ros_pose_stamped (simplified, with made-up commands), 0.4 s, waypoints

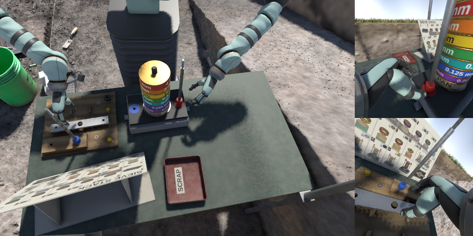R 488 -281 816, 13 12 -98, 97 -24 10, 53, tips 13 7 105, 17 72 105, 3 72 105. L 416 196 852, -3 -71 -71, -100 4 0, 49, tips 12 -9 104, 18 -71 105, 3 -70 105. Base. Camera 900 89 1587, -46 6 -89, 4 100 4
right_pose: {position: {x: 0.4880, y: -0.2810, z: 0.8164}, orientation: {x: -0.781, y: -0.618, z: -0.090, w: 0.005}}
right_gripper: {position: 0.0529}
right_thumb: {thumb_x: 0.0126, thumb_y: 0.0067, thumb_z: 0.1045}
right_index: {index_x: 0.0174, index_y: 0.0722, index_z: 0.1055}
right_middle: {middle_x: 0.0035, middle_y: 0.0722, middle_z: 0.1052}
left_pose: {position: {x: 0.4164, y: 0.1964, z: 0.8518}, orientation: {x: 0.640, y: -0.666, z: 0.265, w: 0.276}}
left_gripper: {position: 0.0494}
left_thumb: {thumb_x: 0.0124, thumb_y: -0.0085, thumb_z: 0.1042}
left_index: {index_x: 0.0180, index_y: -0.0706, index_z: 0.1053}
left_middle: {middle_x: 0.0033, middle_y: -0.0704, middle_z: 0.1049}
base: {forward: 0.0000, left: 0.0000, turn_left: 0.000}

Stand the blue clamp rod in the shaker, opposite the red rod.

right_pose: {position: {x: 0.5259, y: -0.2987, z: 0.8049}, orientation: {x: -0.859, y: -0.497, z: -0.114, w: 0.044}}
right_gripper: {position: 0.0551}
right_thumb: {thumb_x: 0.0126, thumb_y: 0.0055, thumb_z: 0.1045}
right_index: {index_x: 0.0174, index_y: 0.0733, index_z: 0.1055}
right_middle: {middle_x: 0.0035, middle_y: 0.0727, middle_z: 0.1052}
left_pose: {position: {x: 0.4163, y: 0.1963, z: 0.8519}, orientation: {x: 0.640, y: -0.666, z: 0.266, w: 0.276}}
left_gripper: {position: 0.0496}
left_thumb: {thumb_x: 0.0125, thumb_y: -0.0087, thumb_z: 0.1042}
left_index: {index_x: 0.0172, index_y: -0.0706, index_z: 0.1053}
left_middle: {middle_x: 0.0034, middle_y: -0.0703, middle_z: 0.1050}
base: {forward: 0.0000, left: 0.0001, turn_left: 0.000}
